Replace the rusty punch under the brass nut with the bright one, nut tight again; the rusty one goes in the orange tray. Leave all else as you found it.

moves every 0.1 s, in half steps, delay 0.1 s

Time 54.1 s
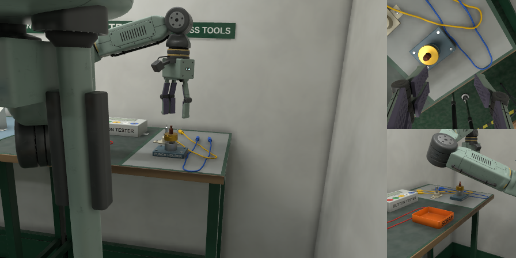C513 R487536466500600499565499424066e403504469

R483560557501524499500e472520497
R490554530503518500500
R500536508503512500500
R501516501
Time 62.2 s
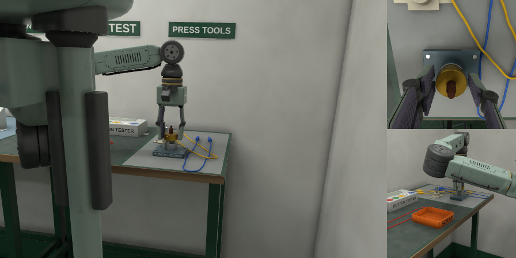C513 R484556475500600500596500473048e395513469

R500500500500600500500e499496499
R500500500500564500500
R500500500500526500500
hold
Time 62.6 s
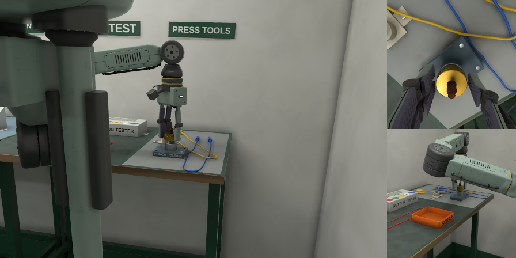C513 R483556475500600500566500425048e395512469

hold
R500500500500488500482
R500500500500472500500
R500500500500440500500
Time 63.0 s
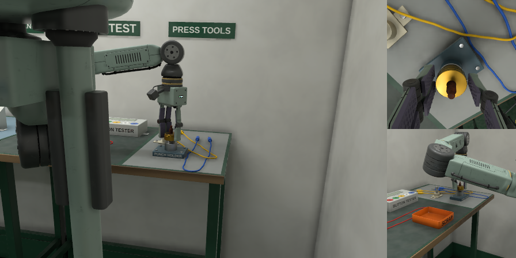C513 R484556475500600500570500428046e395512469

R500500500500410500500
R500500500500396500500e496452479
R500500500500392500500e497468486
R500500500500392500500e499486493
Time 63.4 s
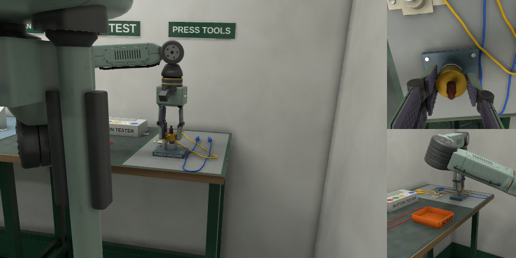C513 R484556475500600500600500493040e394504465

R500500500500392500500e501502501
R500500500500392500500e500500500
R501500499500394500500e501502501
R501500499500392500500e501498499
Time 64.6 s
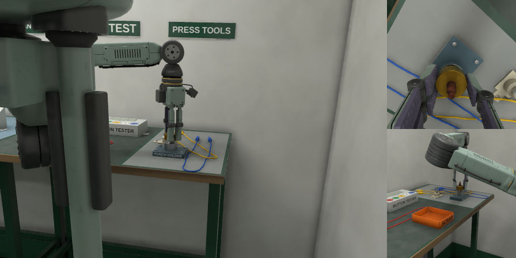C513 R483555475500600500438500578040e394504465

R501500501501392499500e500502500
R501500501501392499500e499498499
R501500501500390500500e499502501
R501500501500392500500e500498500
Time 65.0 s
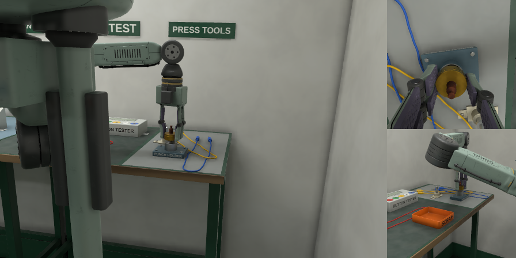C513 R483555475500600500401500513040e394504465

R501500501500390500500e501502501
R501500501500394500500e500500500
R500500503500394500500e500502500
R500500503500392500500e499498499
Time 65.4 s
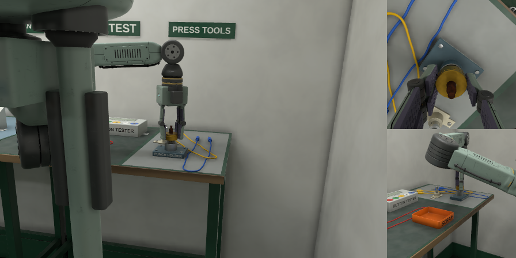C513 R484555475500600500415500447040e394504465

R500500503500398500500
R499500501500420500500
R499500501501452501510e500482492
R499500501501492501508
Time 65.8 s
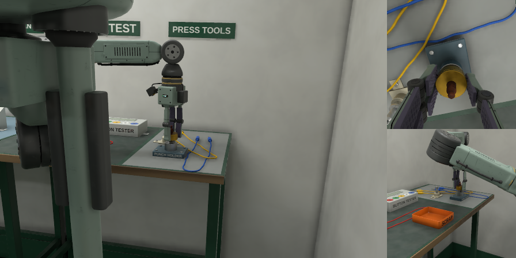C513 R484555475500600500463500407040e394501463

R500500500500530500500
R500500500500570500500
R500500500500594500500
R500500500500606500500
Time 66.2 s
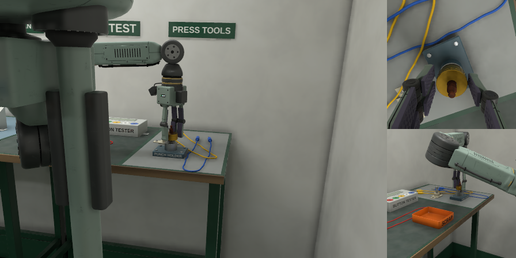C513 R483555475500600500437500422048e394503465

R500500500500608500500e507548521
R500500500500610500500
R500500500500608500500e503512506
R500500500500608500500
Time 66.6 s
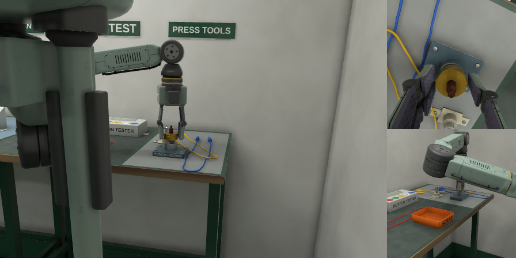C513 R483555475500600500401500489048e395512469

R500500500500608500500e500492497
R500502500500610500500
R500500500500608500500e499490496
R501500499500608500500
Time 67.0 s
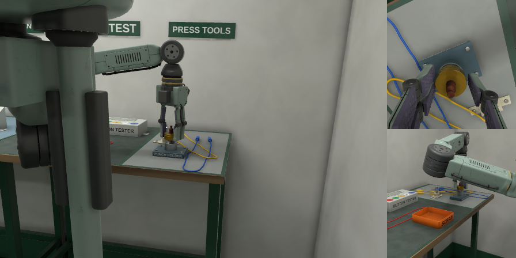C513 R483555475500600500421500562048e395512469

R500498500500606500500e499496499
R500500500500610500500e500500500
R499500501500610500500e500502500
R500500500500610500500e500500500
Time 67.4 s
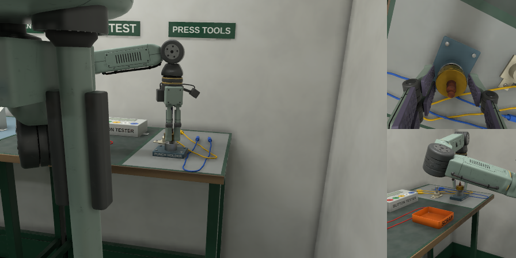C513 R483555475500600500487500599048e395512469

R500500500500608500500e500500500
R500500500500608500500e497492497
R500500500500608500500
R500500500500610500500e499496499
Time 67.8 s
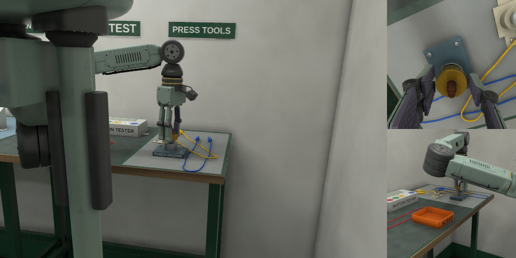C513 R483555475500600500568500573048e395512469

R500502500500608500500e500502500
R500500500500610500500e499490496
R500500500499608499500e500502500
R500498500500610500500e500498500
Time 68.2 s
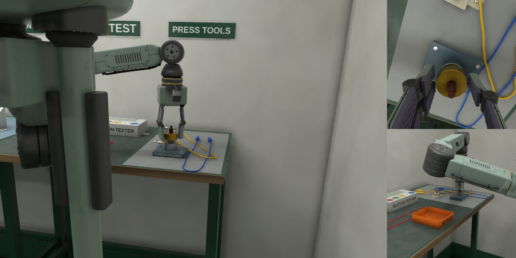C513 R484555475500600500599500514048e395512469

R500500500500608500500e501502501
R500500500500608500500e503506503
R500500500500600500500e501498499
R500500500500564500500
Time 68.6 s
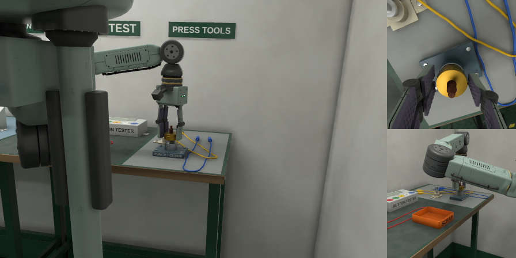C513 R483555475500600500580500441048e395513469

R500500500500526500500
R501500501500504500500
hold
R500500500500498500482
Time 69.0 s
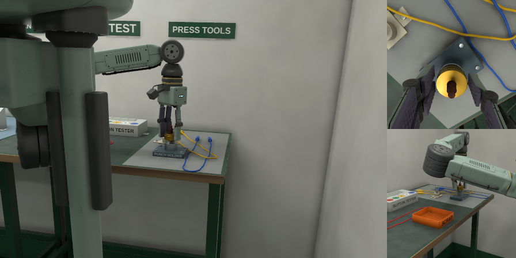C513 R484555475500600500567500426048e395512469

R499500499500488500500
R500500500500472500500e496482493
R500500500500436500500
R500500500500404500500
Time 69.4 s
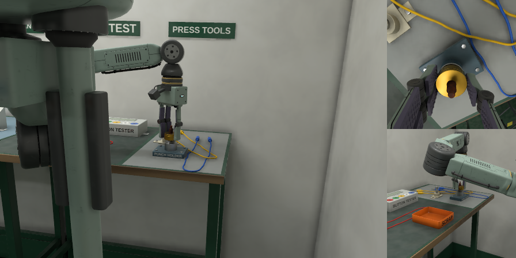C513 R483555475500600500577500436041e395511468

R500500500500386500500
R500500500500386500500e499478490
R500500500500384500500e499492496
R500500500500384500500e501504501
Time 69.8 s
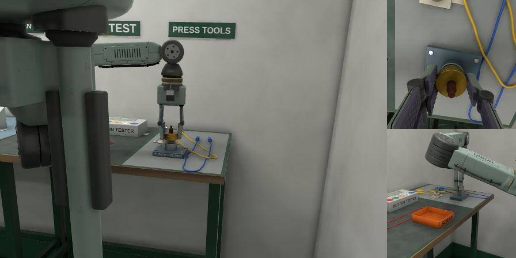C513 R483555475500600500599500510040e394504465

R500500500500384500500e501496499
R500500500500384500500e501500501
R500500500500384500500e500494497
R500500500500384500500e503500500
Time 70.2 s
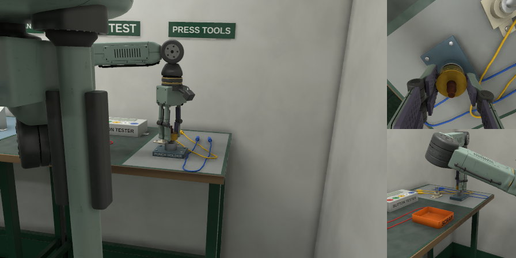C513 R483555475500600500559500581040e394503465

R500500500500384500500e501504501
R500500500500386500500e500500500
R500500500500384500500e500500500
R500500500500382500500e501496499
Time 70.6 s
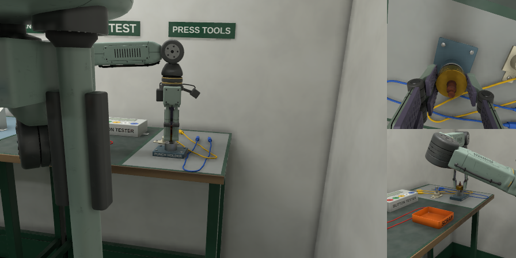C513 R483555475500600500480500598040e394503465

R500500500500384500500e500506503
R500500500500386500500e501496499
R500500500500382500500e501502501
R500500500500384500500e500498500
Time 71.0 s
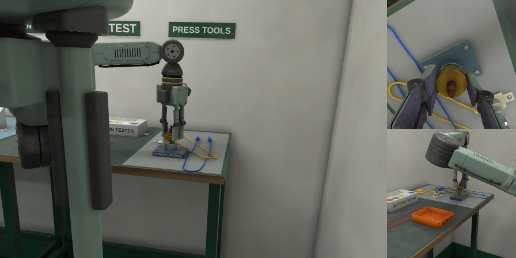C513 R483555475500600500414500551040e394503465

R500500500500382500500e500504503
R500500500500384500500e500496497
R500500500500386500500e500500500
R500500500500382500500e499504501
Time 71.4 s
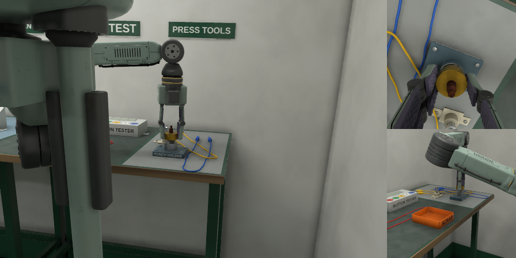C513 R483555475500600500408500461040e394503465

R500500500500384500500e500500500
R500500500500390500500
R500500500500414500500
R500500500500446500510e499480490
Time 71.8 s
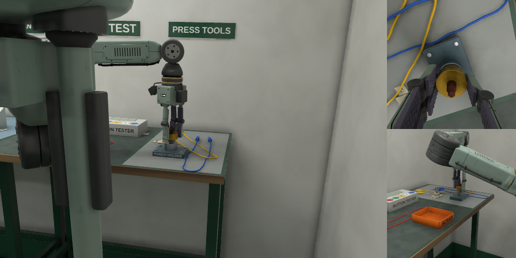C513 R483555475500600500454500411040e394502464

R500500500500492500508
R500500500500532500500
R500500500500570500500
R500500500500594500500
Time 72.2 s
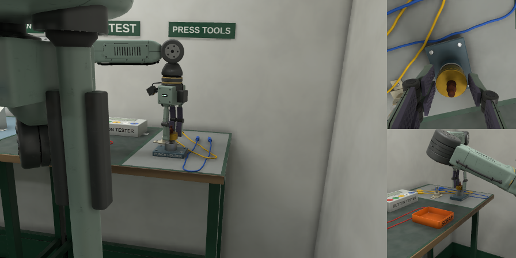C513 R483555475500600500444500417048e394502464

R500500500500606500500e506548523
R500500500500608500500
R500500500500608500500
R501500501500608500500e503514506
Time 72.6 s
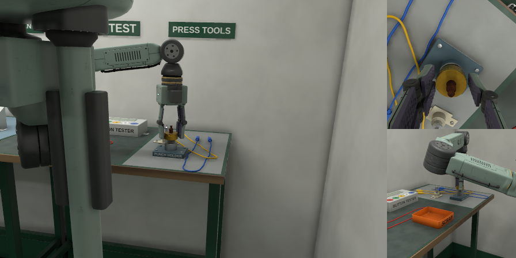C513 R483555475500600500405500469048e395510468

R500500500500608500500
R500500500500608500500e500492497
R500500500500610500500
R500500500501608499500e497494497
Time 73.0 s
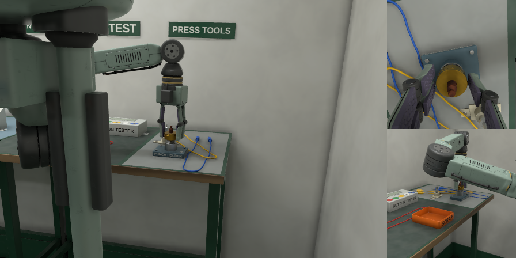C513 R483555475500600500411500545048e395512469

R500502500501608499500e499500499
R500500500500608500500e501504501
R500500500500606500500e500500500
R500500500500608500500e500498500
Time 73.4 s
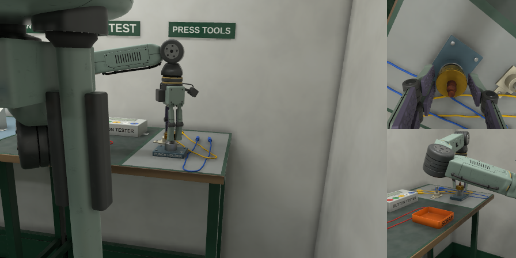C513 R484555475500600500477500597048e395512469

R500500500500610500500e497492497
R500500500500610500500
R500500500500610500500e500500500
R500500500500610500500e501502501
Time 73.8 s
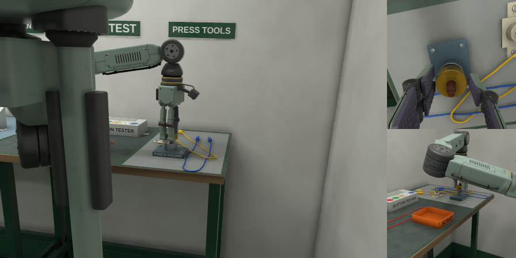C513 R484555475500600500544500590048e395512469

R500500500500610500500e499488496
R500500500500606500500e500502500
R500500500500608500500e499498499
R500500500500608500500e500500500
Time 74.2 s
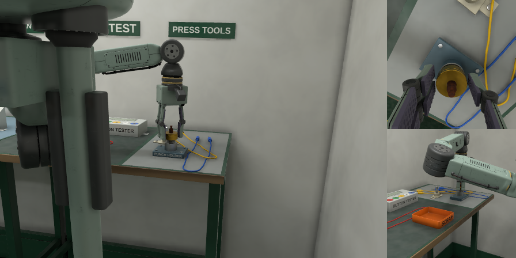C513 R483555475500600500594500533048e395512469

R500500500500608500500e499494499
R500500500500608500500e500500500
R500500500500610500500e501504501
R500500500500602500500e499498499
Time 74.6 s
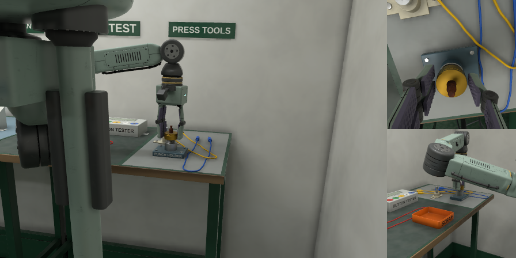C513 R483555475500600500586500449048e395512469

R500500500500566500500
R500500500500526500500
hold
hold
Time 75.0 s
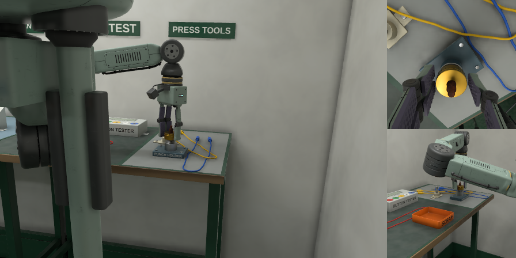C513 R483555475500600500567500426048e395512469

R500500500500488500482
R500500500500472500500
R500500500500436500500e496468487
R500498500500404500500
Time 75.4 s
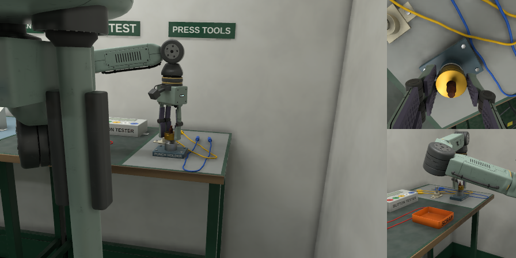C513 R484555475500600500577500436041e395511468

R500498500500388500500
R500498500500386500500e497478489
R500498500500384500500e499492496
R500498500500384500500e501504501
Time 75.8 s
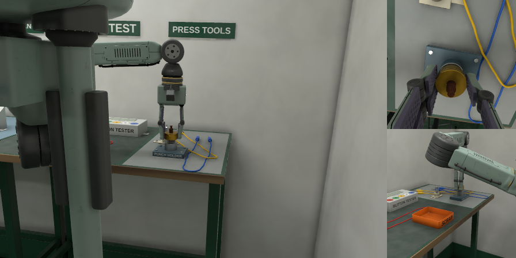C513 R484555475500600500599500511040e394503465

R500498500500384500500e500496497
R500498500500384500500e499498499
R500498500500382500500e500504503
R500498500500386500500e500500500
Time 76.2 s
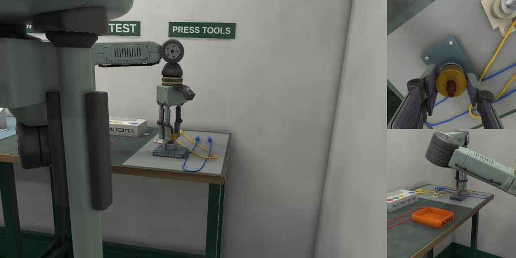C513 R484555475500600500550500587040e394504465

R500498500500386500500e500500500
R500498500500384500500e501496499
R500498500500384500500e500504503
R500498500500384500500e500494497
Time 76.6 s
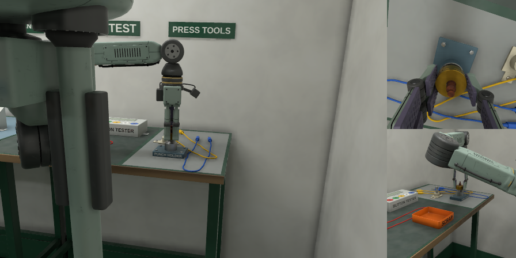C513 R483555475500600500480500598040e394503465

R500498500500384500500e500500500
R500498500500384500500e499498499
R500498500500384500500e500504503
R500498500500384500500e500506503
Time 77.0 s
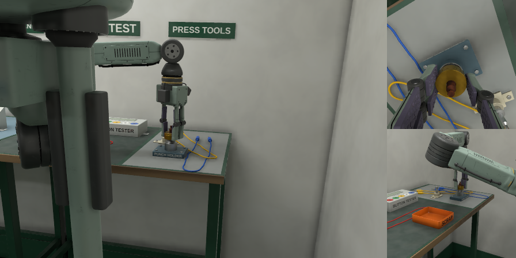C513 R483555475500600500409500542040e394503465

R500498500500382500500e501502501
R500498500500382500500e503500500
R501498501500384500500e500494497
R501498501500384500500e501496499
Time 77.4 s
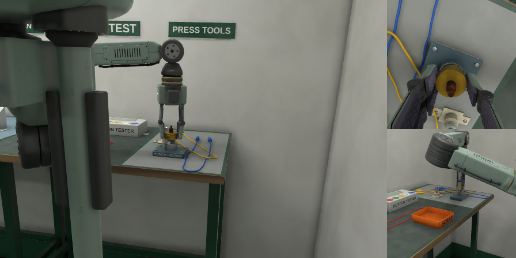C513 R483555475500600500404500471040e394504465

R501498501500382500500e500492497
R501498501500388500500
R501498501500412500500
R501498501500448500510
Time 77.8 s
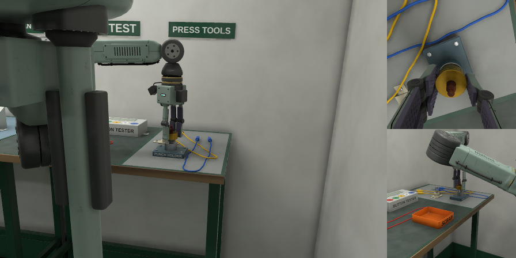C513 R483555475500600500454500411040e394501464

R501500501500492500508
R500500500500532500500e501520510
R500500500500570500500
R500500500500594500500
